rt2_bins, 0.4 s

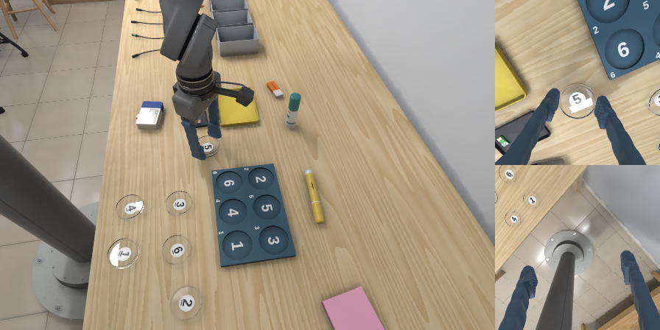R 416 0 280, 0 0 -100, 40 -92 0, 124. L 392 434 39, 1 0 -100, 40 -92 0, 54. Camera 762 230 542, -43 38 -82, 65 76 1

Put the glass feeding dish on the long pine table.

0 128 128 128 128 128 128 0 128 129 123 128 128 128 155
